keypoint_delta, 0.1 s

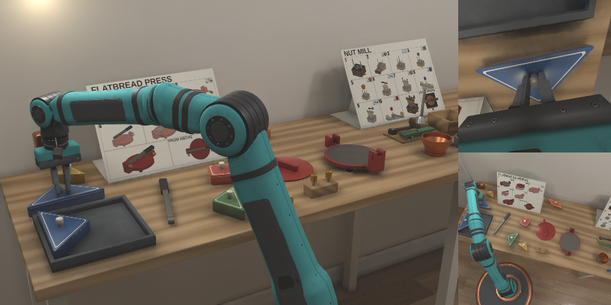R -468 683 1392, 0 100 0, -84 0 -54, 17. Base. Camera 1593, -1 39 92, 100 2 0

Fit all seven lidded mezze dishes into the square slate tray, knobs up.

R501477500485500491513500509 B500500500
